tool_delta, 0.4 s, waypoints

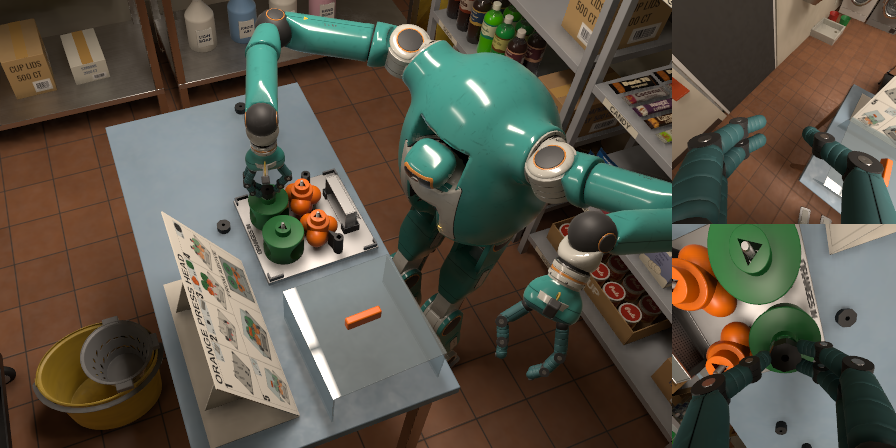R -125 1252 1062, 1 100 2, -99 1 -14, 25, tips 0 -22 145, 12 21 145, -12 19 145. L 331 996 492, -39 74 -55, -82 -1 57, 39, tips 0 29 146, 12 -27 147, -12 -27 147. Base. Camera 1376, 3 79 61, 100 -3 0

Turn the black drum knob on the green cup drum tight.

R501501498500500603485t500527488i500480493m500482494 L500501502499500501501t500500500i500500500m500500500 B500500500
